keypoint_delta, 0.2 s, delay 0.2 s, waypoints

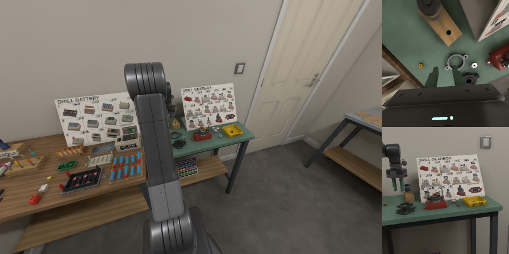R -147 475 698, 0 100 0, 99 0 -16, 34. Base. Camera 1427, 0 59 80, 100 0 0

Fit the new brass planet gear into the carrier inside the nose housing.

R413539496499499501499499500 B500500500
